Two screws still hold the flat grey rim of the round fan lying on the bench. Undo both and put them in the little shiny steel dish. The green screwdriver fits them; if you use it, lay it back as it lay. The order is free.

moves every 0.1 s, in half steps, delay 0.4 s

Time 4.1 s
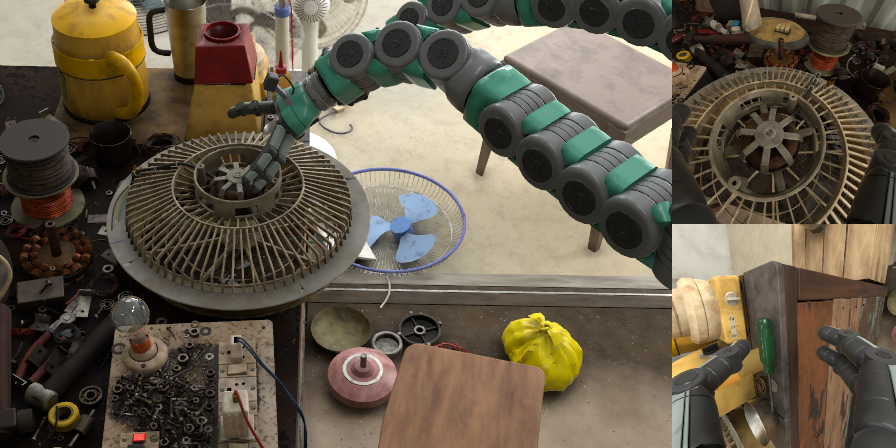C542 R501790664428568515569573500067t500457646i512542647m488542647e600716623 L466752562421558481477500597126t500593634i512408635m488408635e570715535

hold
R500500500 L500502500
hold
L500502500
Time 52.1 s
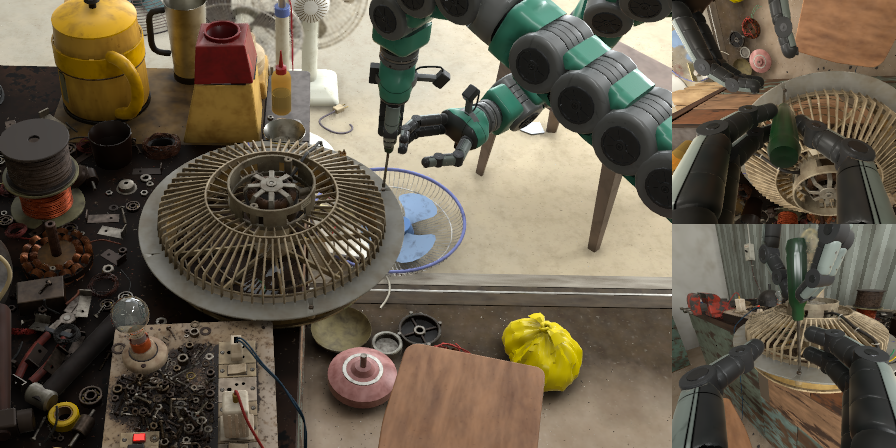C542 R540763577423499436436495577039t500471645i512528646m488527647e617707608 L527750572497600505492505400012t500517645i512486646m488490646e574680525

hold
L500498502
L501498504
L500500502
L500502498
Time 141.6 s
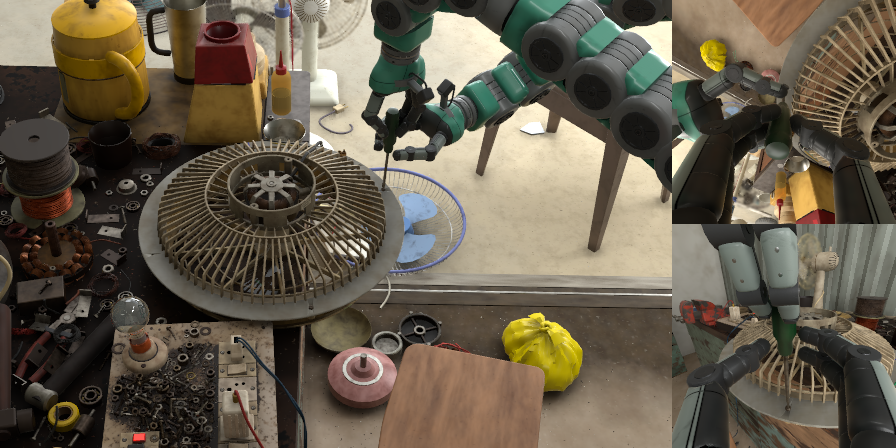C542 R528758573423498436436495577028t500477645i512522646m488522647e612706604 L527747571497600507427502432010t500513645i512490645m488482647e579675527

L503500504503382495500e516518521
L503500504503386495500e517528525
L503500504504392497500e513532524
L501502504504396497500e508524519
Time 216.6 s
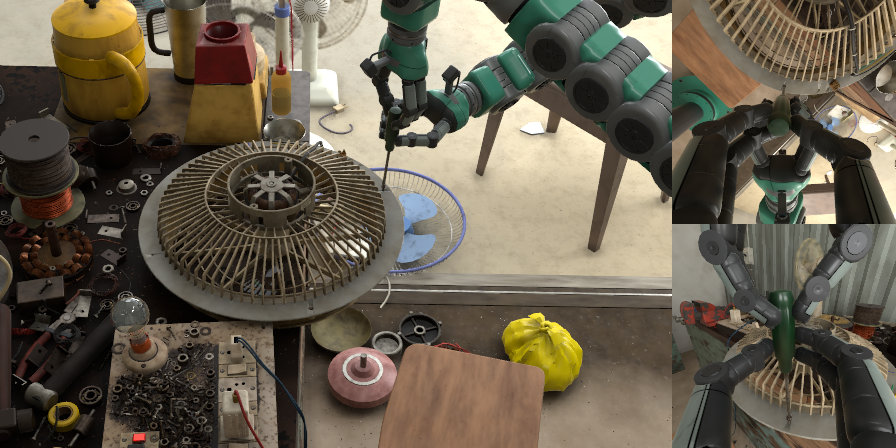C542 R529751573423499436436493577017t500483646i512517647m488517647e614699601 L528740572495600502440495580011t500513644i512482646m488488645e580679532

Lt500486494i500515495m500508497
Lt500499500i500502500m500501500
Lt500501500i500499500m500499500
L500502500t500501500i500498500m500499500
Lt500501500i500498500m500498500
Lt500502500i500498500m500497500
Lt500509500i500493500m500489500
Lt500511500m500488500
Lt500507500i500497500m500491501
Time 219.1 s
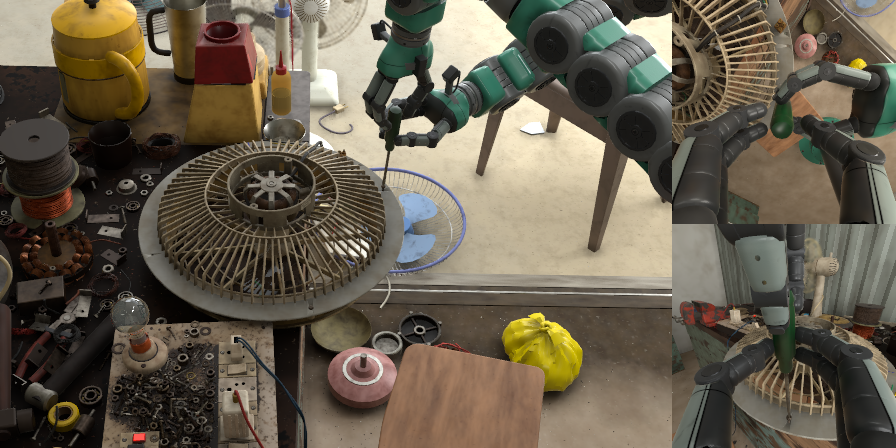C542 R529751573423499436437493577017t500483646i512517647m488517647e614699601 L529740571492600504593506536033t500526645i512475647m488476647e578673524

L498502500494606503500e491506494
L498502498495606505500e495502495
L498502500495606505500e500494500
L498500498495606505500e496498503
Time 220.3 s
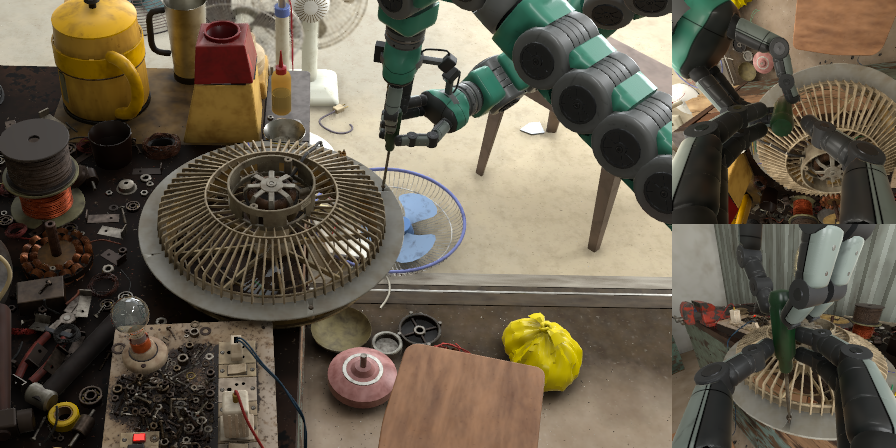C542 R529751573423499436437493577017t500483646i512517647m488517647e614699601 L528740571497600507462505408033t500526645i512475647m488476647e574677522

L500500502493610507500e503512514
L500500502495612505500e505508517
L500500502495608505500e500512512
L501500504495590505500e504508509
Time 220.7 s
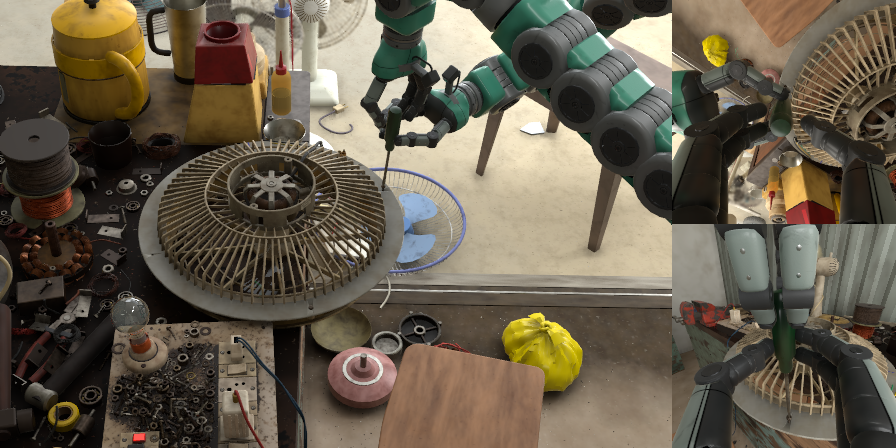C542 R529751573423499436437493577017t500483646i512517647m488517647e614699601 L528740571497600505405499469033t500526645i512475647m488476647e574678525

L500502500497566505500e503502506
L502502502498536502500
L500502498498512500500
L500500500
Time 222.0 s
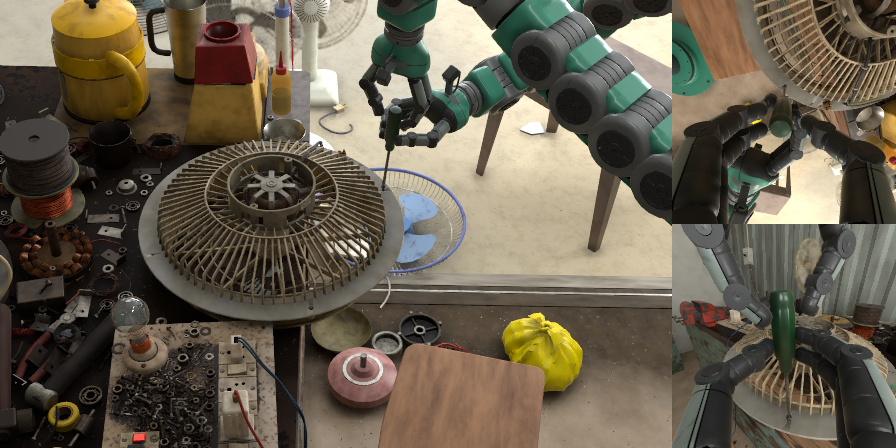C542 R529751573423499436437493577017t500483646i512517647m488517647e614699601 L528739572497600504411496546031t500525645i512477647m488477647e575680528

Lt500495500i500501500m500505500
Lt500499500m500503500
Lt500489496i500509497m500508497
Lt500480490i500517493m500515493
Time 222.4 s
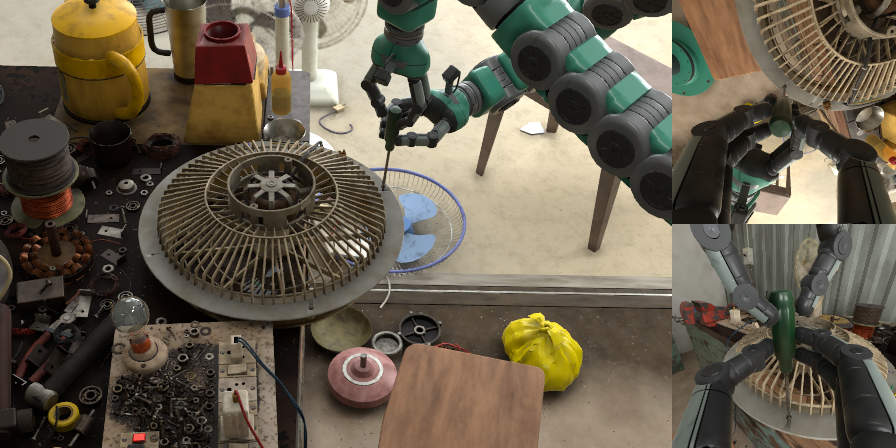C542 R529751573423499436437493577017t500483646i512517647m488517647e614699601 L528740572497600504411496546019t500518646i512482647m488483647e575680528

Lt500480490i500517493m500516493
Lt500480491i500517494
Lt500478490i500519493m500518493
Lt500476487i500521491m500520491
Lt500473485i500523490m500522490
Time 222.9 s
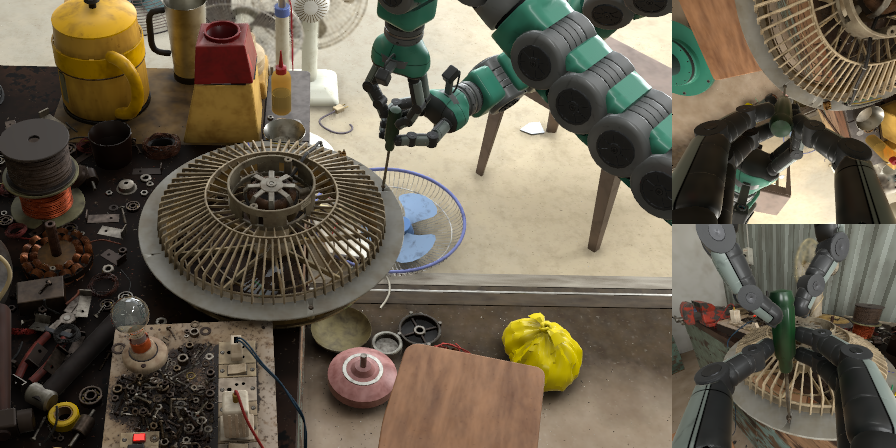C542 R529751573423499436437493577017t500483646i512517647m488517647e614699601 L528740572497600504411496546014t500515645i512483646m488485646e575680528

Rt500512496i500489496m500490497
Rt500504499i500496499m500497499
Rt500499500i500501500m500501500
Rt500499500i500501500m500501500
Rt500498500i500502500m500502500
Ri500502500m500502500
Rt500494500i500505500m500505500
Rt500495499i500504499
Rm500502499
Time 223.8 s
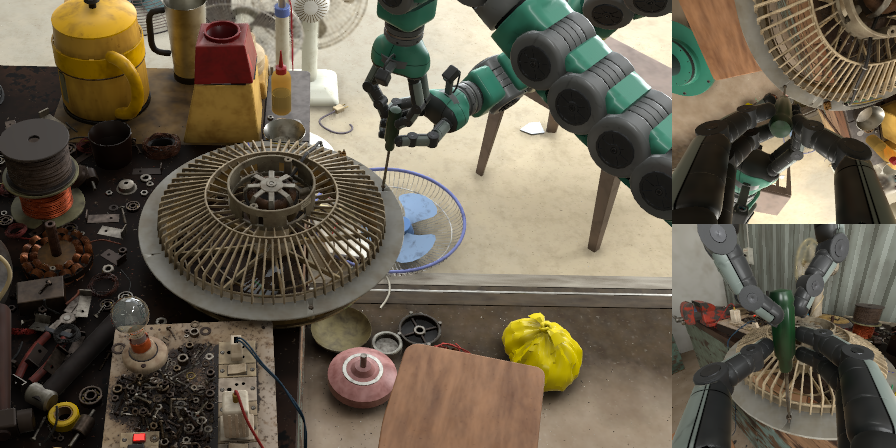C542 R529751573423499436436493577021t500481646i512519647m488519647e614699601 L528740572497600503411496546012t500514645i512484646m488486646e575681528

Rm500501500
hold
hold
L500500500
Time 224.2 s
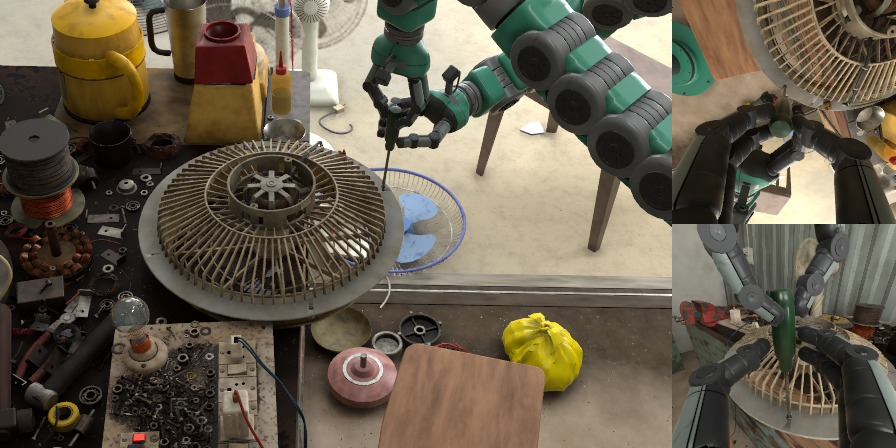C542 R529751573423499436437493577030t500476646i512523647m488523647e614699601 L528740572497600503411496546012t500514645i512484646m488486646e575681528

L500502500500496500500
L500502500502478500500
L500502500504454497500
L500502498504422497500
L498500498506396497500
L500500500506384497500
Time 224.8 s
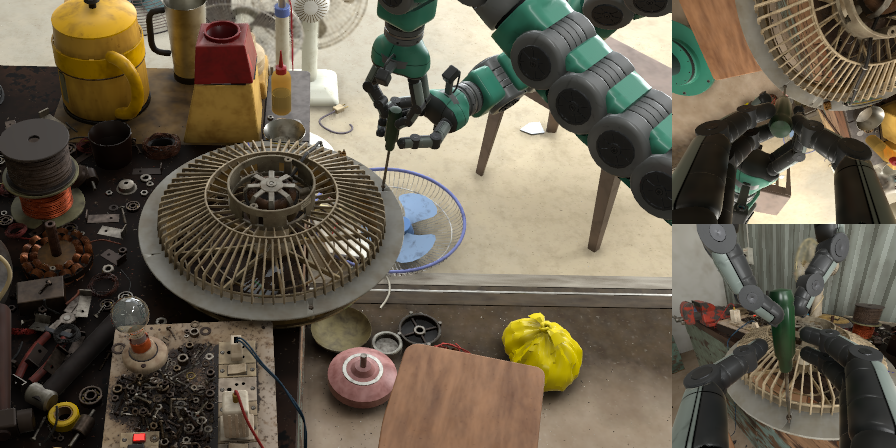C542 R529751573423499436437493577031t500475645i512524646m488524647e614699601 L528740572497600503410496544012t500514645i512484646m488486646e576680528

L500502498505382495500e520490508
L500502498507382495500e520496510
L500502498507382495500
L500502498505384495500
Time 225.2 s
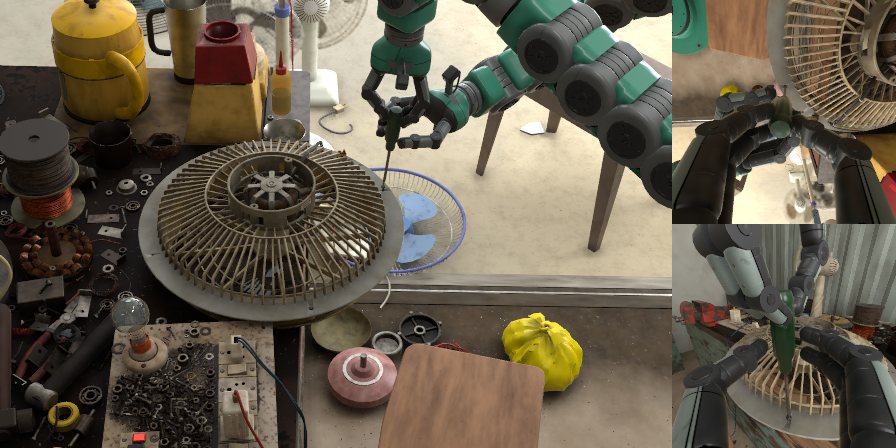C542 R529751573423499436437493577031t500475645i512524646m488524647e614699601 L528740571497600505401498487012t500514645i512484646m488486646e578676528

L502502498505388495500
L502502498506392497500e514490501
R500498500 L502502498505392495500e515494503
L502502498505392495500e513498506
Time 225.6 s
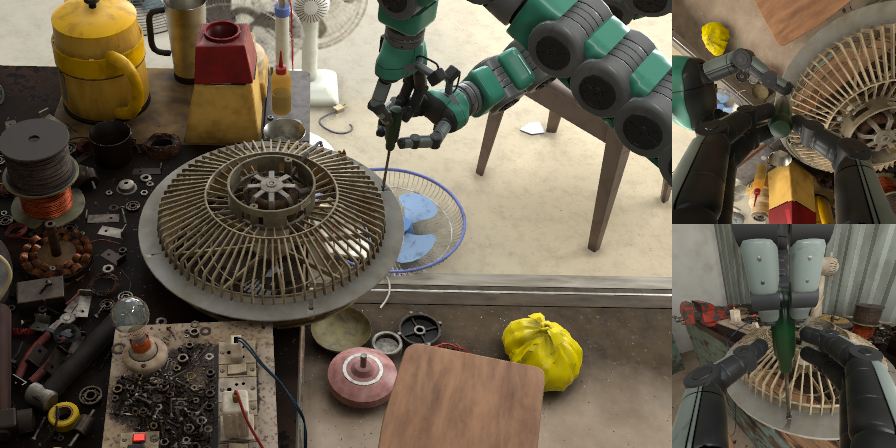C542 R529751573423499436436493577031t500475645i512524646m488524647e614699601 L528740571497600507443504418012t500514645i512484646m488486646e581676530

L502502500505392495500e513498506
L502502500505392495500t500474486e512502508
L504500501505392495500e510502508
L504502501505392495500e508504509
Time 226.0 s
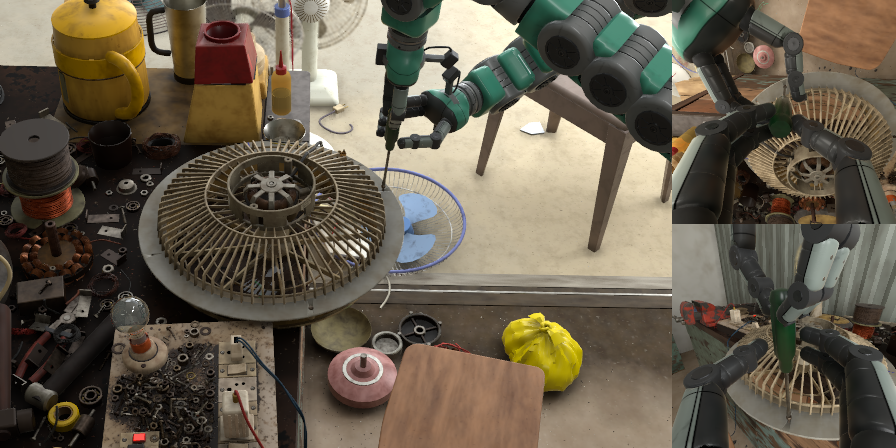C542 R529750573423499436437493577031t500475645i512524646m488524647e614699601 L528740571495600508516508402012t500514645i512484646m488486646e584675530

L502502500505392495500e505504507
L500500502505392495500e501502506
L500500502507392495500e499504506
L500502502507392495500e497502505
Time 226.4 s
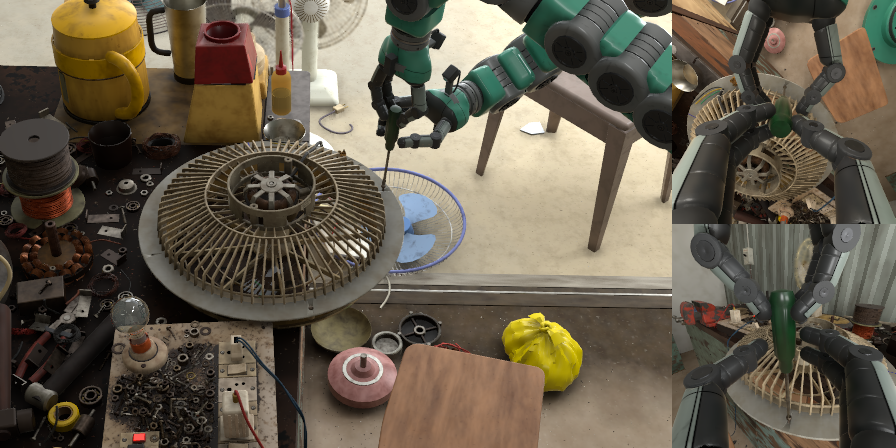C542 R529750573423499436437493577031t500475645i512524646m488524647e614699601 L529740571493599507580510440012t500514645i512484646m488486646e586675532

L503502504507394495500e497506507
L500500502505394493500e493506505
L501502504507392493500e491504504
L498502502507392495500e487502498
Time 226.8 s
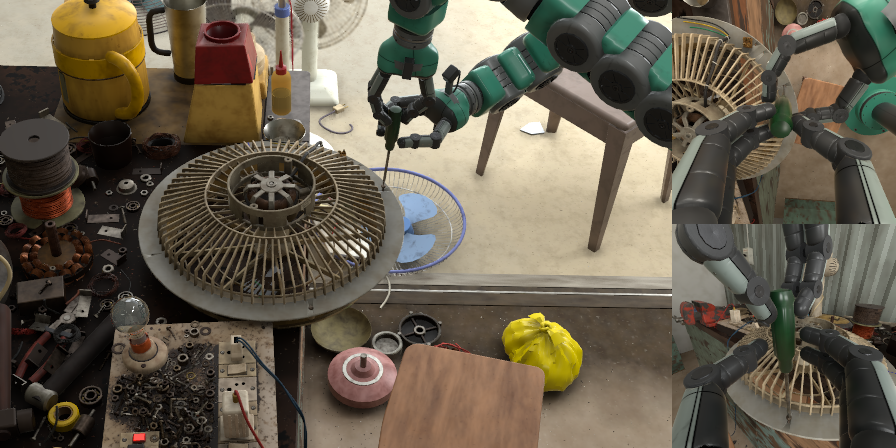C542 R529750573423499436437493577031t500475645i512524646m488524647e614699601 L529740571492599505599508513012t500514645i512484646m488486646e587675533

L498502502507392495500e487502498
L498502502507392495500e485504497
L498500502507394495500e486512501
L498500502507394495500e486514501
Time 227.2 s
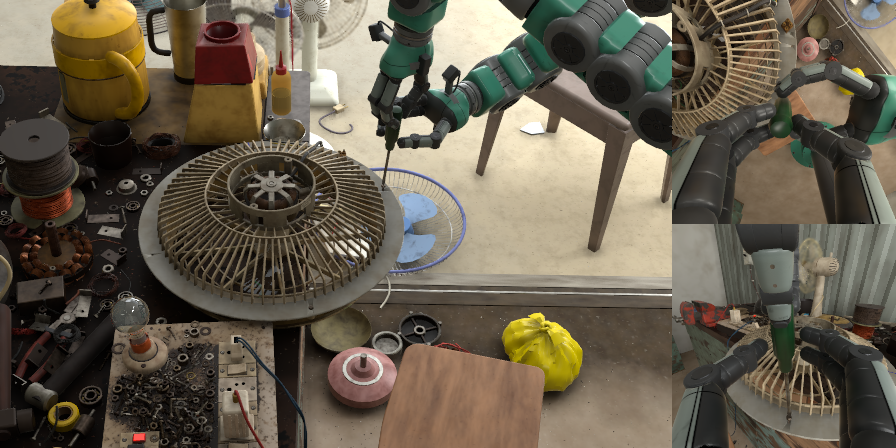C542 R529750573423499436437493577031t500475645i512524646m488524647e614699601 L529740571492600504563502577012t500514645i512484646m488486646e585676533

L496500501507396495500e482506493
L498500500505414495500e483498487
L498500500504436497500e488498490
L500500500504464497500
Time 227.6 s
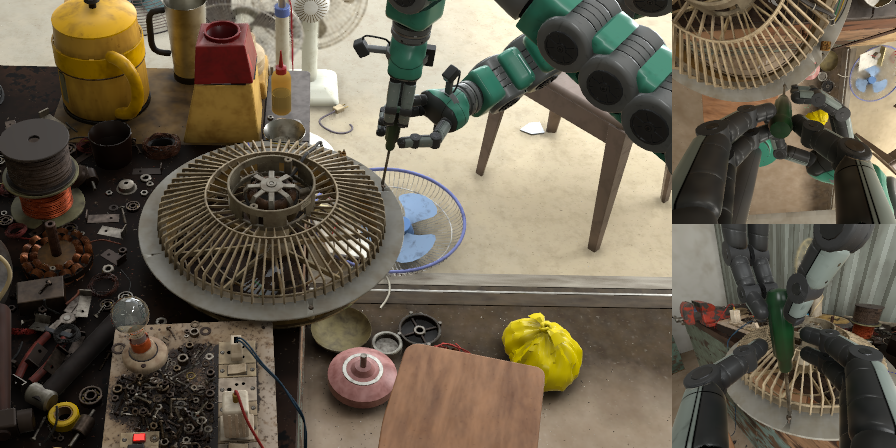C542 R529750573423499436437493577031t500475645i512524646m488524647e614699601 L529739572494600502493497600012t500514645i512484646m488486646e583678533

L500500498502486498500
hold
L500500500
hold
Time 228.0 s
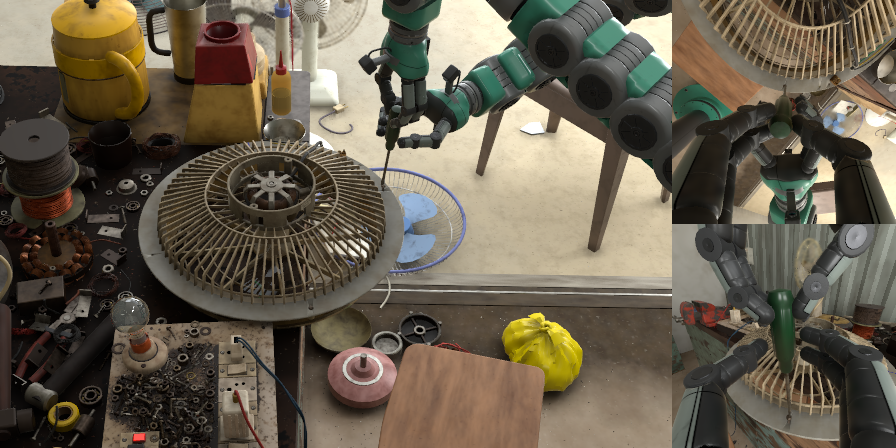C542 R529750573423499436437493577031t500475645i512524646m488524647e614699601 L529739572495600502441495580012t500514645i512484646m488486646e581677532

R505500503 L500496500
R507500507 L500492500500504502500
R514500512 L500492500498522502500
R517500515 L500494500498546502500
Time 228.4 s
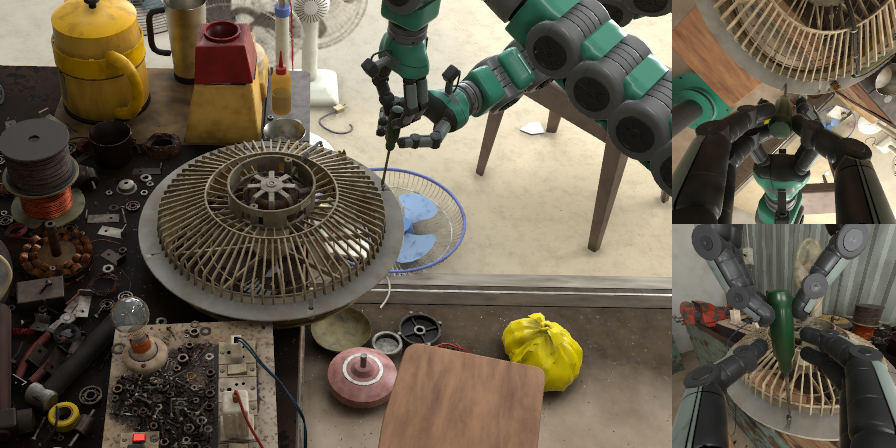C542 R529750573423499436437493577031t500475645i512524646m488524647e614699601 L529740572496600503438495579012t500514645i512484646m488486646e580678532

R517506515 L500498500496576503500
R515512514 L502498500493598505500
R512520510 L504502499493610505500
R508524509 L502500500493614505500
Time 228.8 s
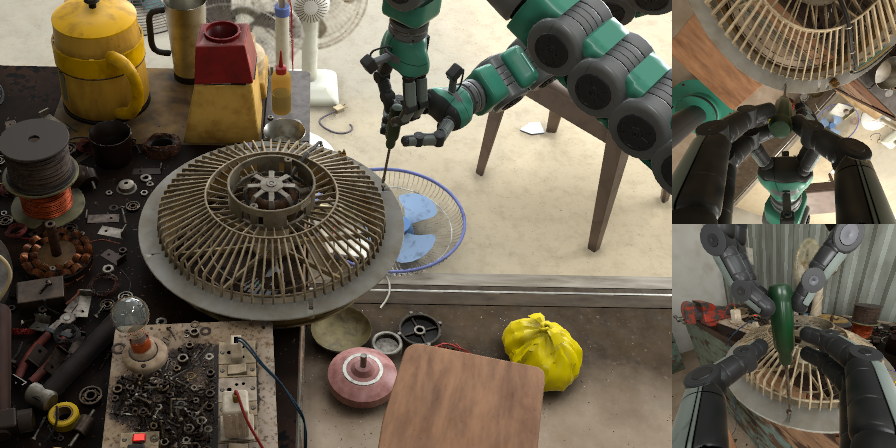C542 R532750575423499436437493577031t500475645i512524646m488524647e615698602 L529739572495600503451495587012t500514645i512484646m488486646e580677531

R505526507 L499498496493614507500
R506524509 L503500495493614505500
R505520507 L501500496493614505500
R503516504 L500498498495616505500
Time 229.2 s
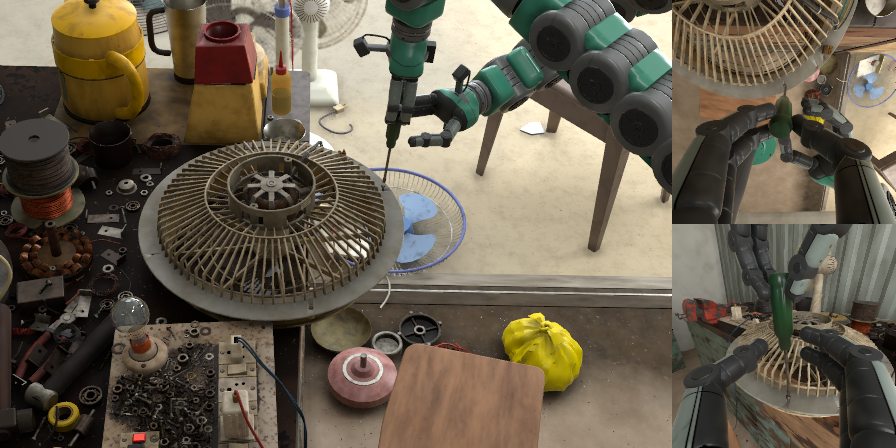C542 R534754577423499436437493577031t500475645i512524646m488524647e616701605 L529738572493600502524500597012t500514645i512484646m488486646e580673528

L499498496495616505500
L499500494493614505500e487508476
L497502496493614505500
L497502496493614505500
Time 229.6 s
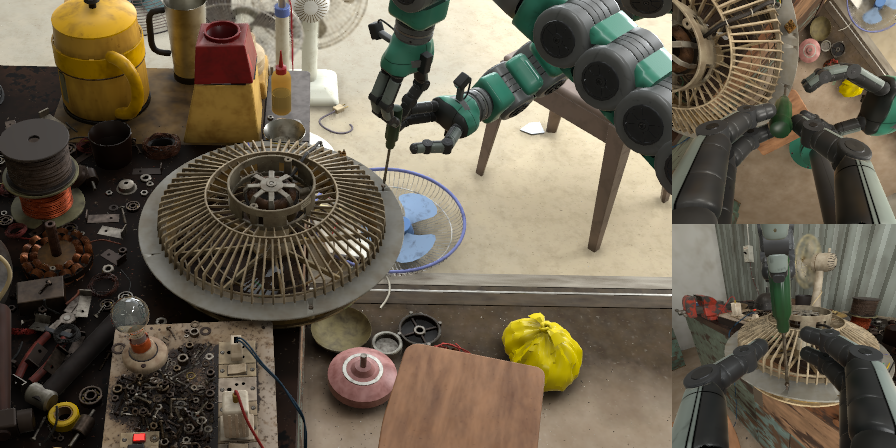C542 R535758579423499436437493577031t500475645i512524646m488524647e616704608 L529738571491599504587506549012t500514645i512484646m488486646e581671524

L495498497495610505500e483514485
L495498497495606505500t500475487e491502494
R500500500 L496498501495606505500e491502498
L496500501493608505500e492504501
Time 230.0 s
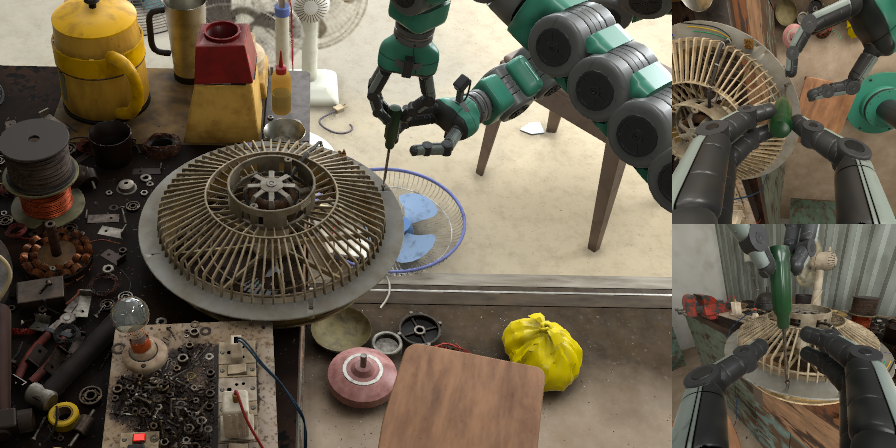C542 R535759579423499436437493577031t500475645i512524646m488524647e616705608 L529739570491599506595511470012t500514645i512484646m488486646e578674520

L496500501493610505500e493504507
L496500501493610505500e494502509
L494500499493608505500e494506511
L496500501493608505500e495510515
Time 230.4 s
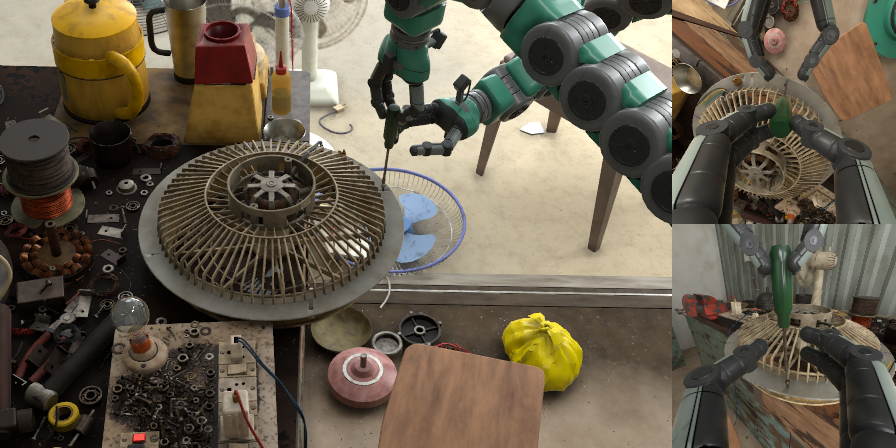C542 R535759578423499436437493577031t500475645i512524646m488524647e616705608 L528738570493599508547511413012t500514645i512484646m488486646e576674519

L496500503493610505500e498510521
L497502505493610505500e501514524
L499502504493600505500e503516526
L498500500495578505500e502516522
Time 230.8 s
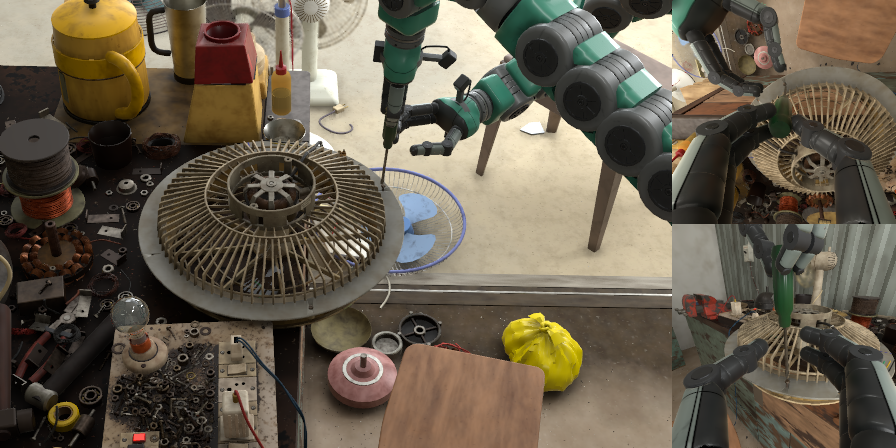C542 R535759579423499436437493577031t500475645i512524646m488524647e616705608 L527738570496600508472507404012t500514645i512484646m488486646e575675521

L500498502496550503500e501514514
L500498500498524502500
hold
L500500500
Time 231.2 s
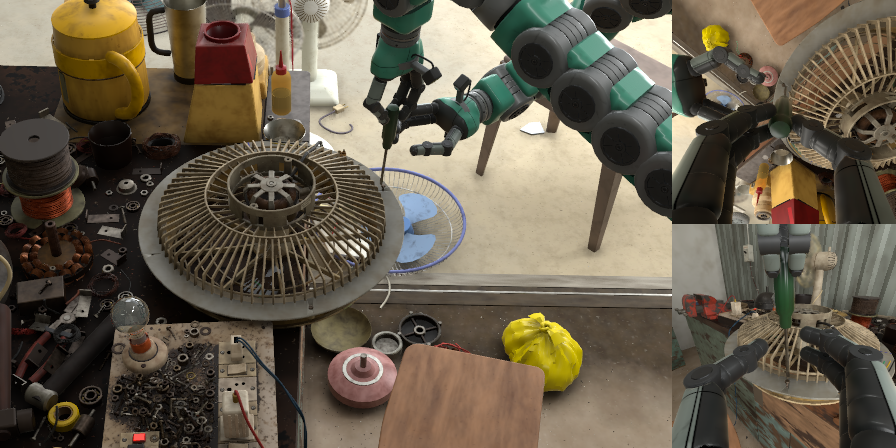C542 R535759579423499436437493577031t500475645i512524646m488524647e616705608 L527738571498600506417502444012t500514645i512484646m488486646e575678525

hold
L500500502498508500500
L503502504498524500500e503512514
L505506503498530500500e507504513
